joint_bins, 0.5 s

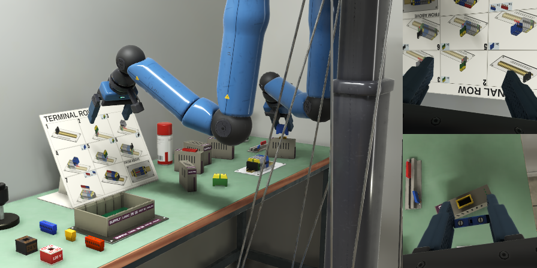R joints 32 -6 110 -29 -81 -128, 359 -519 130, 5 -60 -80, -100 -8 0, 46. L joints 9 -1 125 19 -86 -24, 532 216 248, 63 -23 -74, 34 94 0, 94. Torso joints 677. Base. Camera -564 1248 490, 59 -79 -20, -80 -60 0

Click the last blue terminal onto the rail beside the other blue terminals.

59 107 122 106 108 208 98 128 128 128 128 128 128 255 128 128 128 128
